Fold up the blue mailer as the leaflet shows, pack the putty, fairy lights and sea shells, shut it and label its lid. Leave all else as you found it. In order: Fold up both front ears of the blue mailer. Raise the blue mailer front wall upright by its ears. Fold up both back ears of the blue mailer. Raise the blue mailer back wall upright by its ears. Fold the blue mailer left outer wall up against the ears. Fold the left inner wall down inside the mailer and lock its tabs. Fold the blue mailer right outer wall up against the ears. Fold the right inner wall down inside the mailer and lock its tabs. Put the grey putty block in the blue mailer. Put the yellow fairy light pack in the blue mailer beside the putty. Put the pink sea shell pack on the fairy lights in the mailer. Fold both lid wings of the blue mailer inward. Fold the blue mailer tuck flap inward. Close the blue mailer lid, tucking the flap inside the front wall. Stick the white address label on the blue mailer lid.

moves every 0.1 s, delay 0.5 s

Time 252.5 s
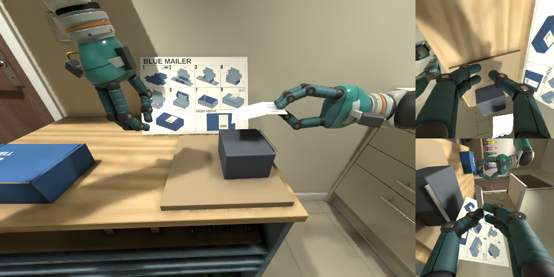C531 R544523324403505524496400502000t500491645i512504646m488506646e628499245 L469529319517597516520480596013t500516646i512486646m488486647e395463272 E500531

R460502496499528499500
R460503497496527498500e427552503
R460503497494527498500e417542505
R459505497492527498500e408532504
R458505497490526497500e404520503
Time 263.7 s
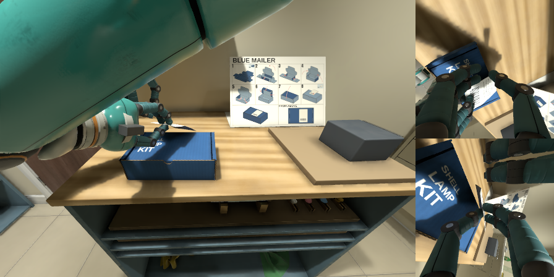C531 R479534326535537586514407534000t500491646i512503645m488505645e524477278 L465531341509598519541479589013t500516646i512486646m488486647e405465279 E500531

R502513493
R499512494
R500510495
R500505497
hold
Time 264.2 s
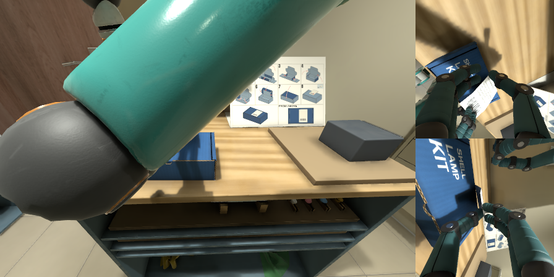C531 R488535322500537593501407537000t500491646i512504645m488505645e543468287 L465531341509598519541479588013t500516646i512486646m488486647e405465279 E500531

hold
R498500498500501500500
R497500496500502500500
R497500495500503500500
R497500495
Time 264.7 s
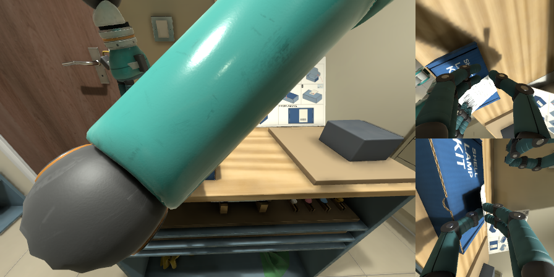C531 R488540319499537593500407537000t500491646i512504645m488505645e543472287 L465531341509598519541479589013t500516646i512486646m488486647e405465279 E500531

R498500497500501500500
hold
hold
R500502499495500500500 L515507500
R499504499491500500500e505494502 L529514500
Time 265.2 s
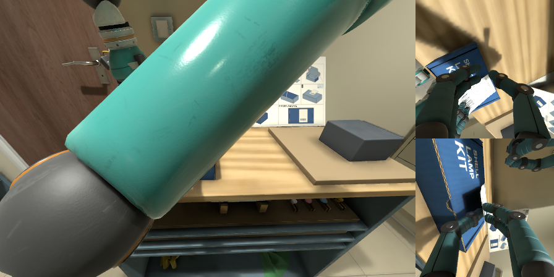C531 R487540317501537593501407537000t500491646i512504645m488505645e541473286 L465531341509598519541479589013t500516646i512486646m488486647e405465279 E500531

R500506499489500500500e507494502 L535517499500501501500
R500505499489500500500e509495503 L534516499
R500505499489500501500e509496503 L531518497
R500505499490500501500 L527521495
R500502500494500500500 L516518497
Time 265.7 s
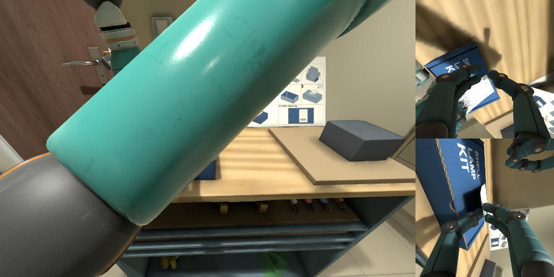C531 R487540316502540592501408540000t500491646i512504645m488505645e541473286 L467532341509598519541479589013t500516646i512486646m488486647e407466280 E500531

L505514498
L500511499
L499510500
L499509500
Li500499501m500498501
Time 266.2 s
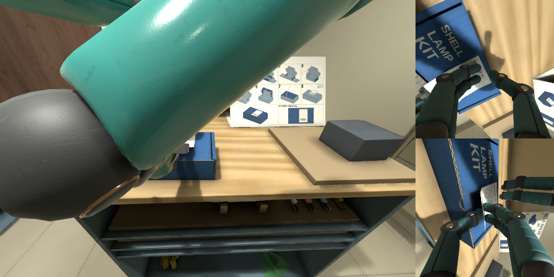C531 R487544316502557582502418557000t500491646i512504645m488505645e545471287 L485542339508598519542479588013t500516646i512486646m488486647e420472285 E500531

L500508501i500498502m500497502
Lm500496502
Li500496503m500495503
Rt500504498i500497499m500497499
R500498499t500501500i500499500m500499500 Lm500494503
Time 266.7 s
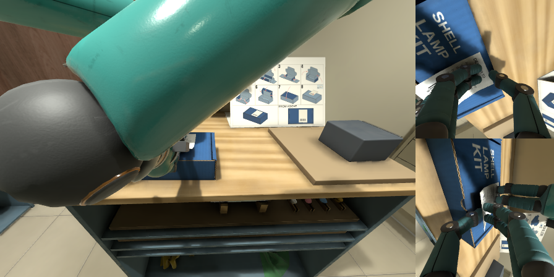C531 R487544316502559581502419559000t500491646i512504646m488505645e546471288 L486546339508598519542479588011t500516646i512487645m488488645e421475286 E500531

R500497498501500500500t500499500i500501500m500501500 Li500495503m500494503
R500497498502500500500t500497500i500503500m500503500 Li500495504m500493503
R500497497t500496499i500504500m500504500 L500508501i500494504
R500497496501500500500t500493499i500509500m500508500 Lm500492504
R500495493502500500500t500489499i500513501m500512501
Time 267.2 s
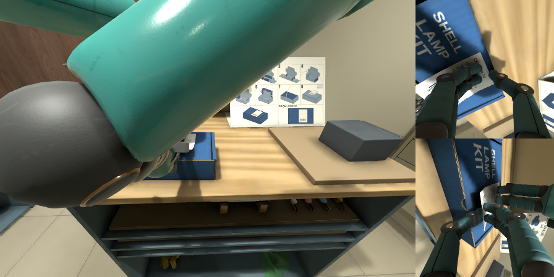C531 R487544316502559581501419559000t500491646i512504646m488505645e546471288 L486546339508598519542479588011t500516646i512488645m488488645e422475286 E500531

R500490489502500500500t500490498 Li500494504
R499487486502500500500 Lm500493503
R498485486503499500500t500497497m500504500 Li500494503
R498485487503499499500i500502500m500502500 Li500493503
R499486490503500499500t500501499
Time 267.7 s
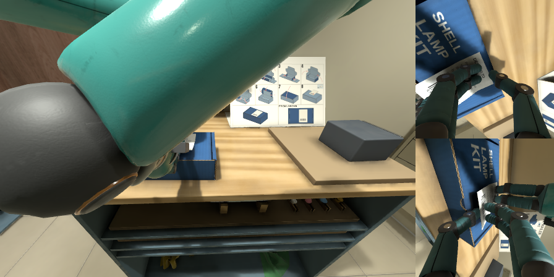C531 R487543315502556582502417556007t500485647i512508646m488509645e545471288 L486546339508598519542479588012t500516646i512486646m488487646e422474285 E500531

R500489494e494493499 Li500492503
R500494498501501500500t500502501 Lm500492503e500500500
R500499500t500502501 Li500491503
Rt500503501
Lm500491503
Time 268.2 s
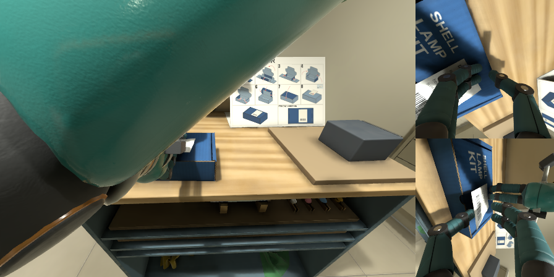C531 R486537309502552585501415552028t500475644i512519647m488519646e543469287 L487546339509598519542479588012t500516646i512487647m488486647e422474286 E500531

Li500490502
Rt500501500 Lm500491502
R500500503
Li500490503
Rt500501501 Lm500491503
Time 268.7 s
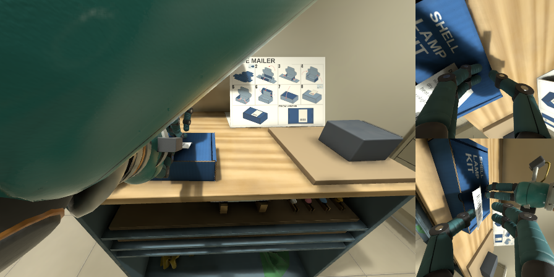C531 R486534307503550586501414550026t500477645i512520647m488520646e542467287 L487546339509598519542479588012t500516646i512487647m488486647e422473286 E500531

hold
hold
hold
Rt500502500i500499500 L496508500t500501500i500488504m500490504
Rt500501500i500494500m500496501 L494503500t500510500i500478503m500480503
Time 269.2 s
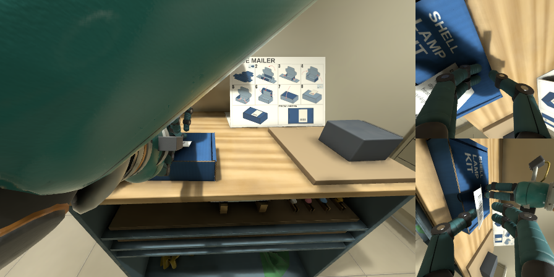C531 R487534308503550586501414550024t500479645i512520647m488520646e542467287 L487546339509598519542479588013t500516646i512486646m488486646e422473286 E500531

L490497500t500518500i500468501m500469501
Ri500494500m500495500 L488492499t500525500i500462499m500461499
Ri500494500m500494500 L490489499t500527500i500454493m500455494
Ri500494500m500494500 L492486500t500528500i500468495m500461493
Ri500494500m500494500 L493486500t500525500i500481499m500480498
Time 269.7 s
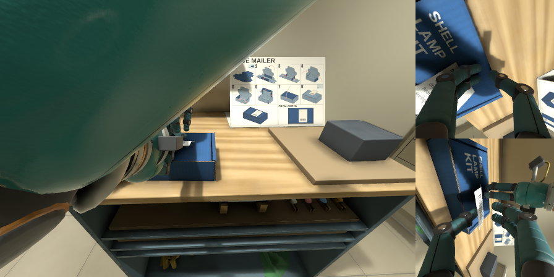C531 R487534308503550586501414550023t500480646i512520647m488520646e542467287 L487546339509598519542479588013t500516646i512486646m488485646e422474286 E500531

R500501500i500494500m500494500 L492486500t500518500i500494502m500495502
Ri500494500m500494500 L491487500t500512500i500501503m500504504
Rt500502499i500498499m500497499 L492487500t500509499
R500500500t500505498i500498498m500498498 L492488500499498500500t500505499
R500497500t500508497i500497497m500497497 L490493501496489500500t500502499
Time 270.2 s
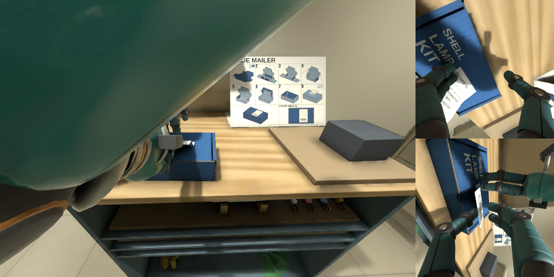C531 R487533308503550586501414550015t500481646i512512647m488513647e542467287 L482541339508598519542479588095t500548646i512436644m488436644e418470285 E500531

R500493500t500509497i500495498m500496498 L487498502493480499500
R500492501 L487500502492476498500
R500492502501500500500m500497499 L486500502492476499500
R500494506502500500500t500503499i500497499m500497499 L486501502492476499500
R500497510504500500500t500504499 L486501503492475499500e503498501
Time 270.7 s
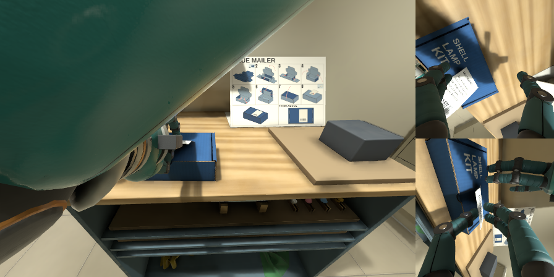C531 R486533308503550586501414550007t500482645i512505646m488506646e542467287 L478533339508598519541479589121t500569646i512432646m488432647e414466283 E500531

R501501513505500500500m500497499 L486501503492475499500
R500503513504500500500i500497499 L486499502492476499500
R500504513504500500500i500496499m500496499 L486500502492476499500
R500504513505500500500e497501499 L486500502492476499500
R500504513505500500500 L486500502492476499500
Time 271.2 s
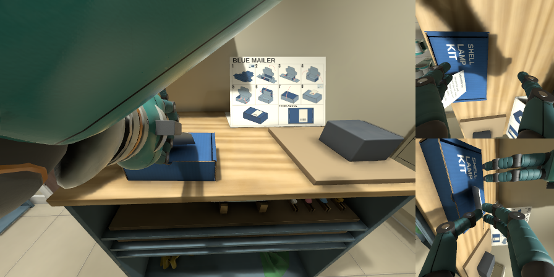C531 R486529309503549587501413549000t500488643i512502645m488504645e543464287 L470532340505600508501492600121t500569645i512432647m488432647e414466283 E500531

R500502512504500500500t500505498i500496498 L486500503493477499500
R501502507 L491501501495486499500
L497501500498495500500
Rm500496498 L500500500
hold
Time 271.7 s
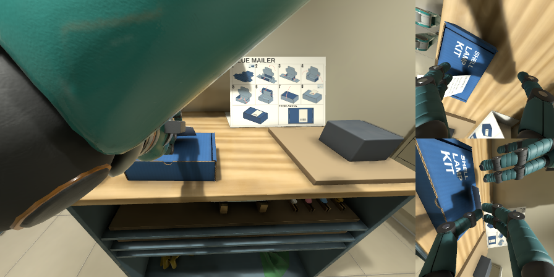C531 R487530316503541591501409541000t500489644i512502645m488504645e542465287 L463532341506600495455507589121t500569645i512432647m488432647e415467284 E500531

hold
hold
R500501499
hold
hold
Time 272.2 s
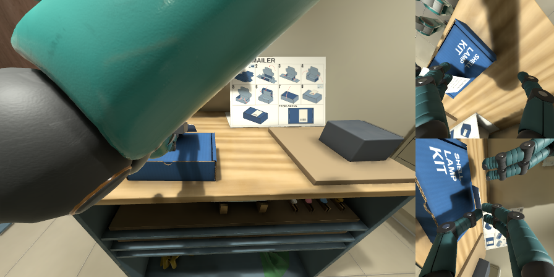C531 R487530320503538593501407538000t500489644i512502645m488503645e542466287 L459531342509599489437514576121t500570645i512432647m488432647e416467284 E500531

hold
R500506501 L501503500
R500511501 L503505500
R500512498 L503506500
R500512495 L503505500
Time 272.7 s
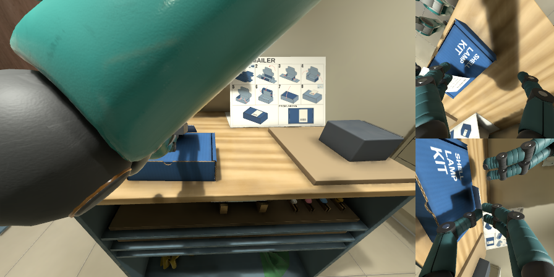C531 R487531319503538593501407538000t500489644i512502645m488503645e542466287 L459531342508599489437514576121t500570645i512432647m488432647e416467284 E500531

R500513493 L503505500
R499513493498500500500e495507498 L504505500
R500513495495500500500e499503500 L503505501
R500512497490500500500e506501502 L503505501
R500511499485500501500e513498504 L503506500
